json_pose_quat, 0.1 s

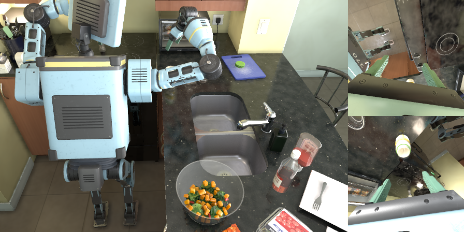R 341 -412 1192, 27 33 -90, -80 60 -1, 85. L 400 -42 1199, 0 -1 -100, 88 -47 1, 90. Camera -1004 -331 1865, 75 -6 -66, -5 -100 2
{"right": {"position": [0.341, -0.412, 1.192], "rotation": [0.199, -0.435, 0.873, 0.092], "gripper": 0.085}, "left": {"position": [0.400, -0.042, 1.199], "rotation": [0.005, 0.856, 0.517, -0.003], "gripper": 0.090}}

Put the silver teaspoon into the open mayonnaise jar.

{"done": true}
